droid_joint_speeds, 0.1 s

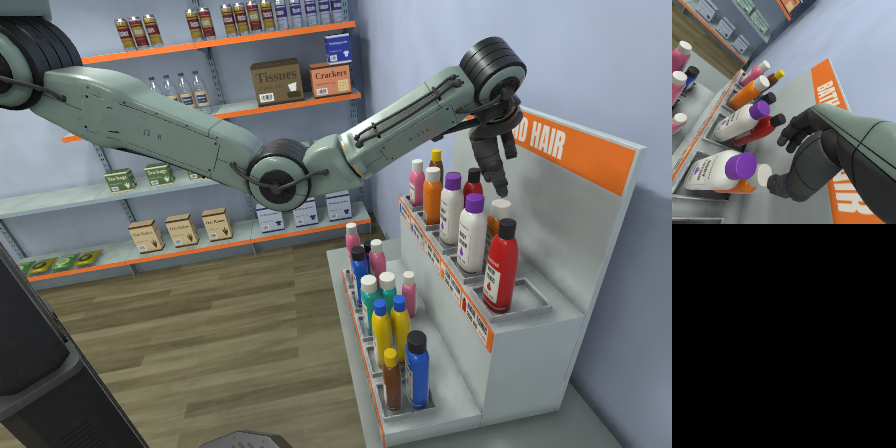R joints 51 54 64 35 -93 -79, 635 -506 437, 18 -27 -95, 85 52 2, 50, tips 19 21 148, 31 90 150, 8 90 150, -13 49 74. Torso joints 840. Base. Camera -33 -722 748, 60 62 -50, 66 -74 -12

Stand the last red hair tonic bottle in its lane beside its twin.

[-0.32, -0.01, 0.29, -0.32, 0.01, 0.82, 0.55, 0.003, 0.010, 0.001, 0.000, 0.000, 0.000, 0.000, 0.000, 0.000, 0.000, 0.003, 0.010, -0.001, 0.000, 0.000, 0.00]
